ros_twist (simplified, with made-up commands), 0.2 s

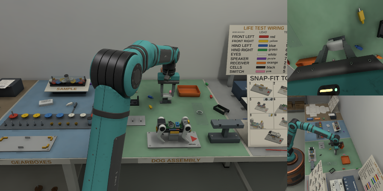R 820 -84 55, 0 0 -100, -29 96 0, 49. Camera -208 -238 616, 84 24 -48, 27 -96 0

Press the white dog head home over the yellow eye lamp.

twist: {linear: {x: -0.082, y: -0.041, z: 0.193}, angular: {x: 0.00, y: 0.00, z: 0.00}}
gripper: {position: 0.044}
